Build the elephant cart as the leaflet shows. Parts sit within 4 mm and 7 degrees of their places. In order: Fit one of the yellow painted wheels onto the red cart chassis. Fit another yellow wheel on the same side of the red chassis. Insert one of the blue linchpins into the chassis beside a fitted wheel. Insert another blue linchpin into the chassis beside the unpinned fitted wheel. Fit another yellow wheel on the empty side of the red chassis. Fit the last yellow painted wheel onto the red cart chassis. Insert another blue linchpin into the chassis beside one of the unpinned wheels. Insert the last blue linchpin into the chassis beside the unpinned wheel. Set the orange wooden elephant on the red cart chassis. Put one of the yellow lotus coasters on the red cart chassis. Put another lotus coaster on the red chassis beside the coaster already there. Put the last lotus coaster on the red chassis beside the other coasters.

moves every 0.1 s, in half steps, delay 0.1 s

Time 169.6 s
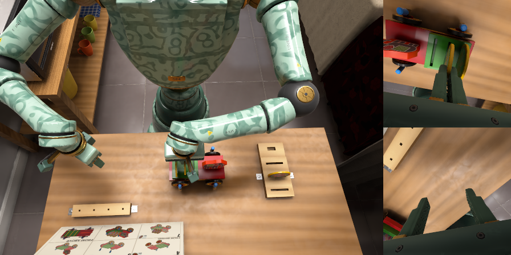C565 R422683304501600500415501553060e369628354 L494685303499600500400499496004e564620324

L501510501
L499508501
L499506501
L501506501
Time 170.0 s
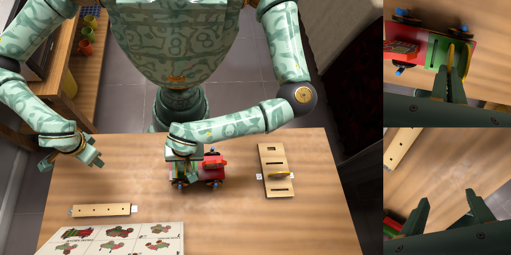C565 R422683304501600500415501553060e369628354 L494687303500600500400500497004e563621324

L501508501
L500510500
L500510500
L500510500
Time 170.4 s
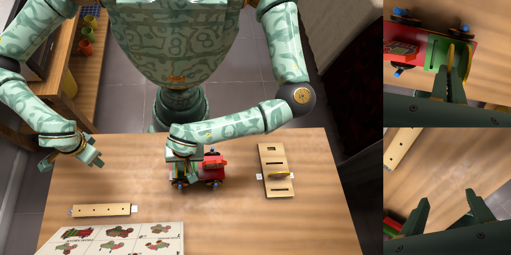C565 R422683304501600500415501553060e369628354 L494689303500600500400500497004e563623324

L500510503
L500508503
L500508500
L500506500
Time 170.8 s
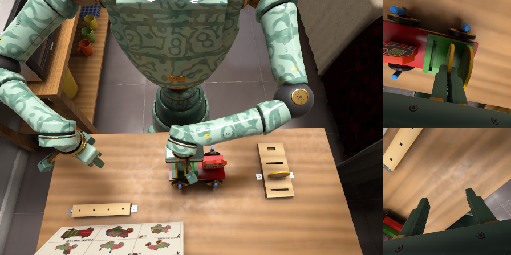C565 R422683304501600500415501553060e369628354 L494691303500600500400500497004e563624325

hold
L500500500
hold
hold
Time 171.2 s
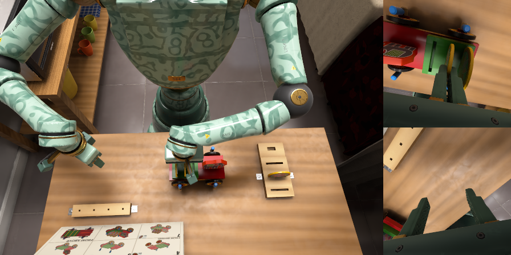C565 R422683304501600500415501553060e369628354 L494692303500600500400500497004e563624325

hold
hold
hold
L501500501500500500513
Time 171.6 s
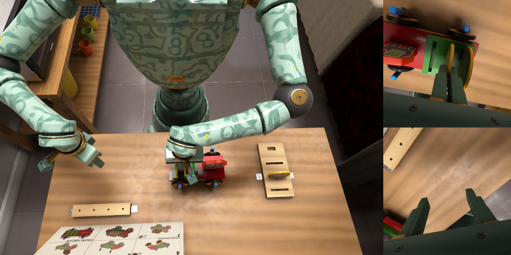C565 R422683304501600500415501553060e369628354 L494692303500600500400500497004e563624325

hold
hold
L500498500
L500486500
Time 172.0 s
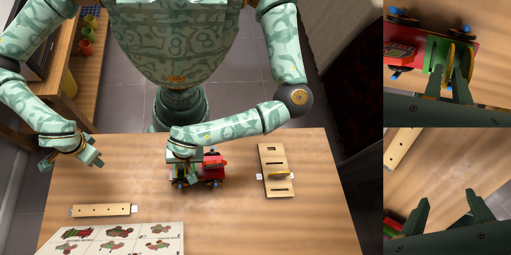C565 R422683304501600500415501553060e369628354 L494692303500600500400500497017e563624325

L500468500
L508458500500506500500
L523460500500514500500
L541470498500524500500
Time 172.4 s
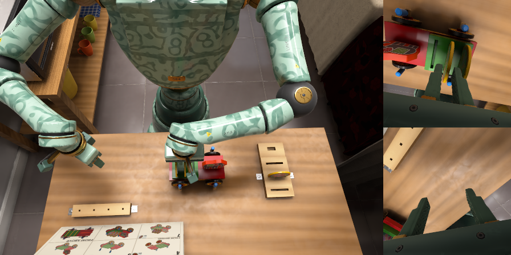C565 R422683304502600500415501553060e369628354 L495686303500600500400500499017e564621324

L561482498500532500500
L569492498500534500511
L572498498500536500500
L574500497501536499500
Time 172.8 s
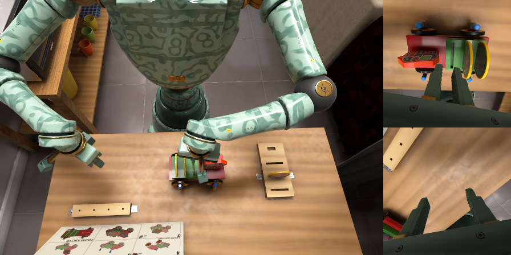C565 R422683304502600500415501553060e369628354 L509682302500600499403500524027e579618328

L574502497501536499500
L574504497500536500500
L572504498500536500500
L572504498501536499500
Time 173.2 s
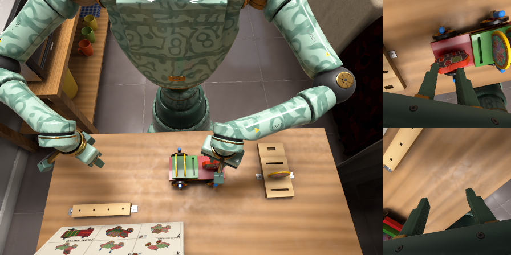C565 R422683304502600500415501553060e369628354 L525682301500600500413500550028e591618335

L574504497501536499500
L571504497500534500500
L571504497500534500500
L572504498500536500500
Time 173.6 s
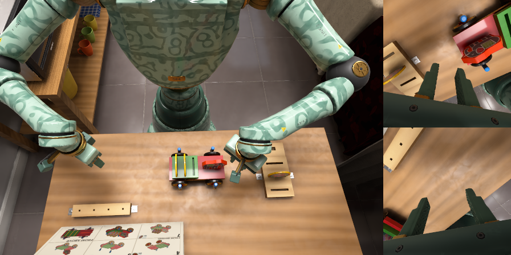C565 R422683304502600500415501553060e369628354 L541683300500600500430500571028e601618343

L571504497500536500500
L571506497500536500500
L572506496500536500500
L572508498500536500500
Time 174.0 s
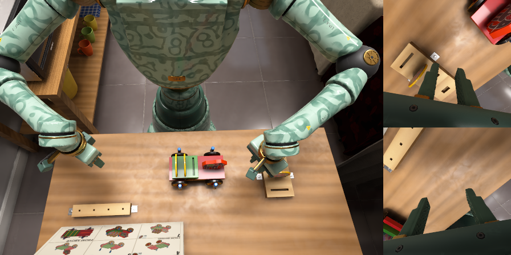C565 R422683304502600500415501553060e369628354 L555685299500600500449500586028e607617349

L572510498500536500500
L571514497499536499500
L566522498499536499500
L555528498501534499500
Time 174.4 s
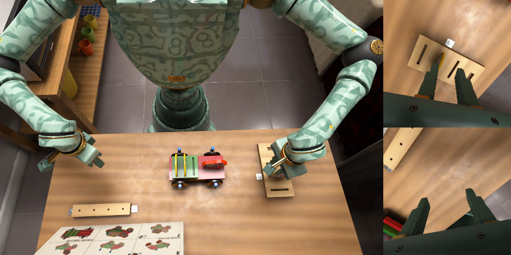C565 R422682304502600500415501553060e369628354 L572688297500600499477500597028e613617358

L538534498501528499500
L520530500500518500500
L508522500499510501500
L503514500
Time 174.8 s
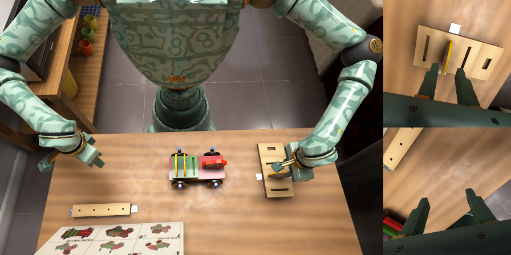C565 R422683304501600500415501553060e369628354 L580695297500600500496500600028e613619359

hold
hold
hold
L499518501
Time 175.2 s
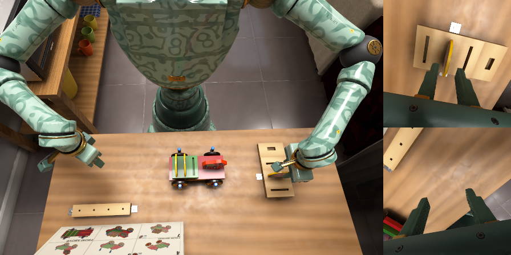C565 R422683304501600500415501553060e369628354 L580696297500600500496500600028e613620359

L499538501499502499500
L500542500
L500534500500500500500
L500522503
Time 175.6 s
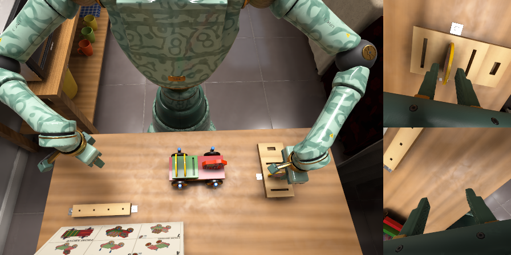C565 R422683304501600500415501553060e369628354 L580704297500600500497500600028e611623358

hold
hold
L500498500500500500472
hold
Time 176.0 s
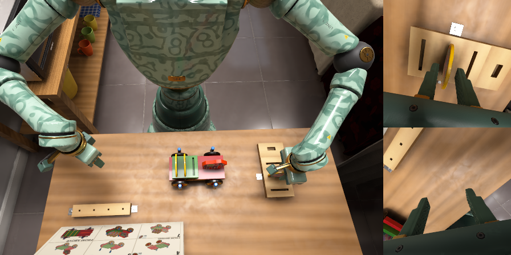C565 R422682304501600500415501553060e369628354 L580705297500600500497500600022e611624358

hold
hold
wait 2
L500480500
L499458501500498500500
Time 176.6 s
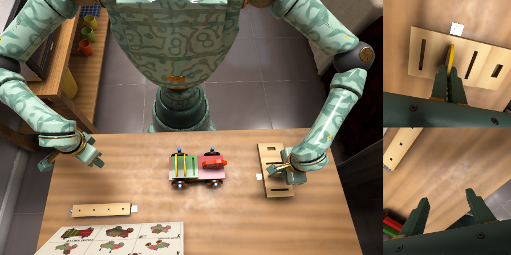C565 R422683304501600500415501553060e369628354 L580705297500600500497500600003e611624358

L496446501500490500500
L490442501500478500500
L477438500500470500500
L463434503501466499500
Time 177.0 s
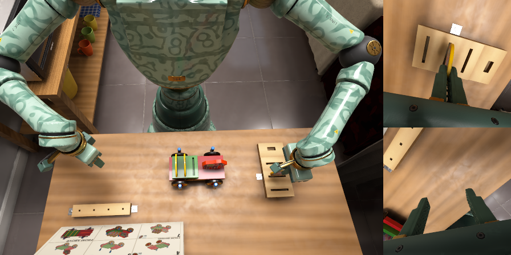C565 R422682304501600500415501553060e369628354 L578693297500600499485501599003e613618359

L451442504501464499500
L439450504500462500500
L431460504501462501500
L425468504501462501500
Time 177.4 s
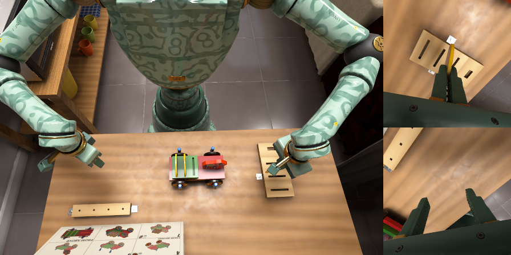C565 R422683304501600500415501553060e369628354 L566680298500600500459501591003e611615354

L422474505500462500500
L421478506500464500500
L421482506500464500500
L422484505499462501500
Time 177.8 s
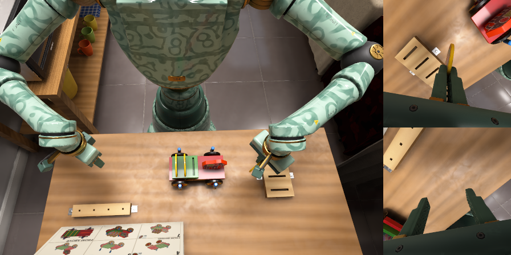C565 R422683304501600500415501553060e369628354 L549675300501600500435500576003e604614345

L421482506499462501500
L421482506500462500500
L421484506501462501500
L421486506500462503500
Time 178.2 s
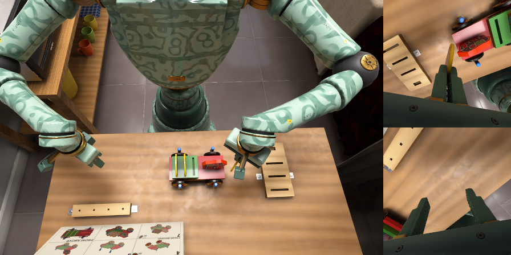C565 R422682304501600500415501553060e369628354 L532671301501600500416500554003e594611335

L419488505499462501500
L418494506500462500500
L421506506500464500500
L425520504499464501500
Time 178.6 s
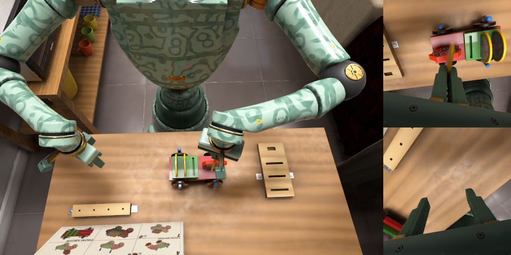C565 R422682304501600500415501553060e369628354 L514670303500600500404500528003e581609327

L439540504499464501500
L458554506499466501500
L477552503499474501500
L493544501499484501500
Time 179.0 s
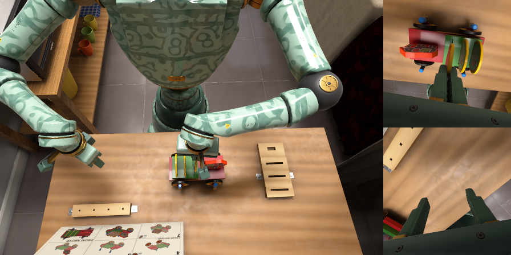C565 R422683304501600500415501553060e369628354 L503678304500600500400500505003e572613324

L501530501500492500500
L501518501
hold
hold
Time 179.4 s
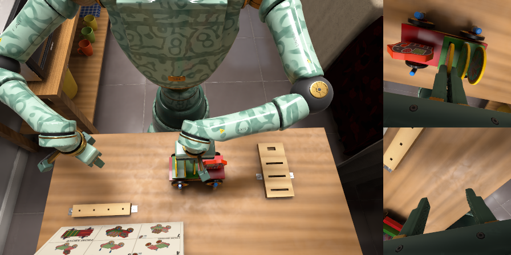C565 R422682304501600500415501553060e369628354 L502685304500600500400500497003e571617325

hold
L501502501
L500506500500500497500
L500510500
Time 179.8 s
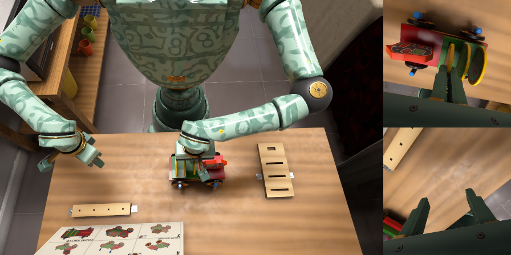C565 R422682304501600500415501553060e369628354 L502686304501600500400501497003e570618325

L500508500
L501506501
L501506501
L501506501
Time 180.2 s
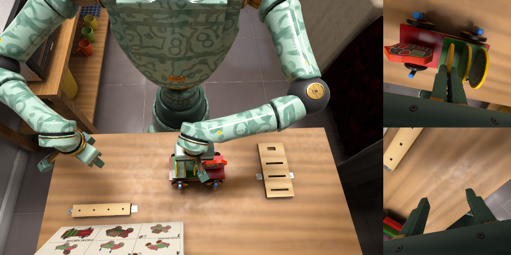C565 R422682304501600500415501553060e369628354 L502688304501600500400501497003e570619325

L499508501
L500510500
L500510500
L501510501
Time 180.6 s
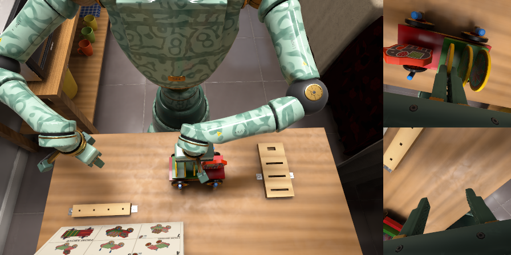C565 R422683304501600500415501553060e369628354 L502690303501600500400501497003e569620325

L500510503
L500508500
L500506500
hold
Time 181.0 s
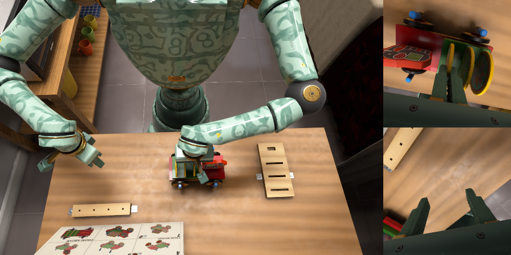C565 R422683304501600500415501553060e369628354 L502692303501600500400501497003e569621325

hold
L501502501500502500513
hold
hold
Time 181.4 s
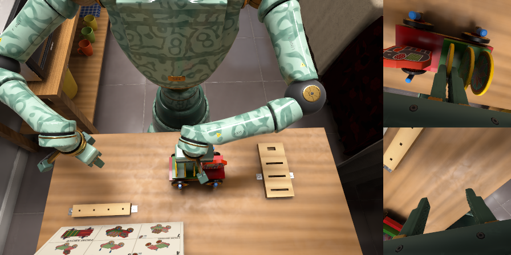C565 R422683304501600500415501553060e369628354 L502692303501600500400501498016e569622326

hold
L499490501
L499472501
L508458500
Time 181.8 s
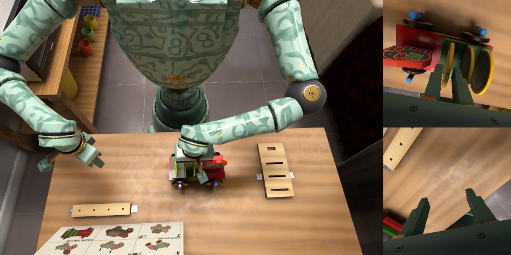C565 R422683304501600500415501553060e369628354 L502689304501600500400501498016e570620325

L530454498
L554460497
L579474494e568486525
L596486494501500499540
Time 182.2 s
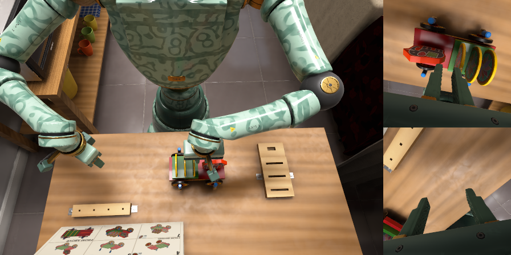C565 R422683304502600500415501553060e369628354 L513681302501600499400501498016e580615328

L603492495501498499540
L602494494500498500529
L602498494
L602498494
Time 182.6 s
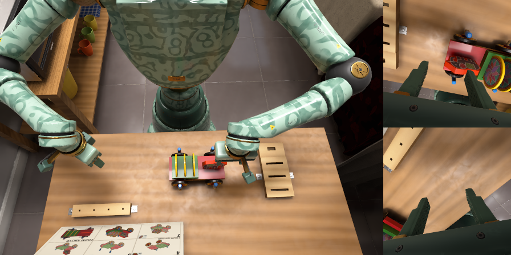C565 R422683304502600500415501553060e369628354 L536680300501600500400501497060e597613338

L600496493
L602498494
L602498494
L593498494
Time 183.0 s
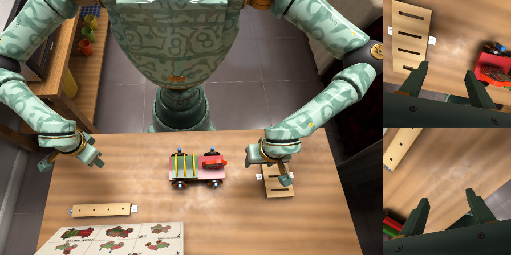C565 R422683304502600500415501553060e369628354 L555680299501600500400501497060e606611346

L575498496
L549498498
L524498499
hold
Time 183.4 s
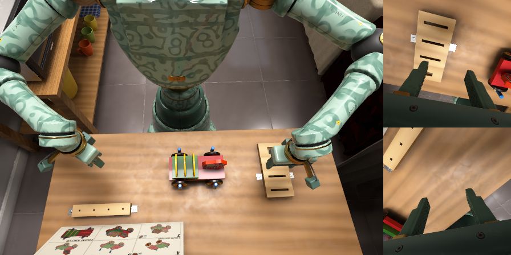C565 R422682304501600500415501553060e369628354 L570679297501600500400501497060e613609354

hold
hold
hold
hold
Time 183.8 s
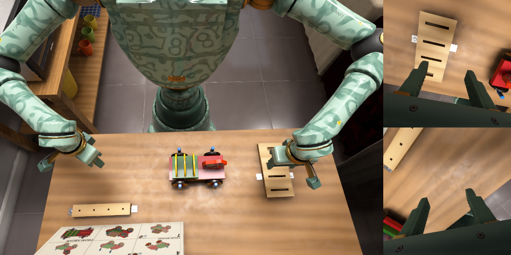C565 R422682304501600500415501553060e369628354 L570680297501600500400501497060e613609354

hold
hold
hold
hold
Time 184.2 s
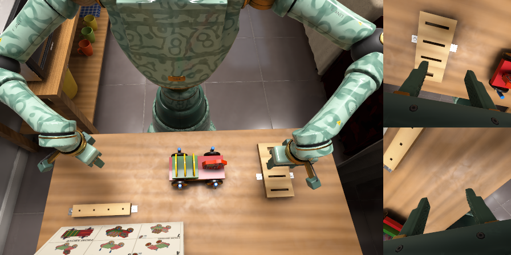C565 R422682304501600500415501553060e369628354 L570680297501600500400501497060e613609354

hold
hold
hold
hold
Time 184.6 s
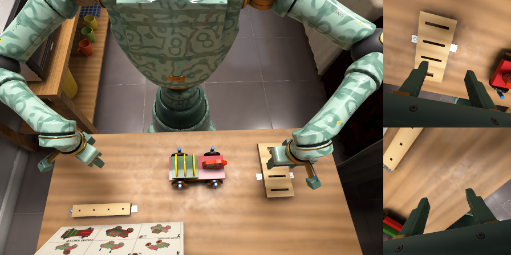C565 R422682304501600500415501553060e369628354 L570680297501600500400501497060e613609354

done
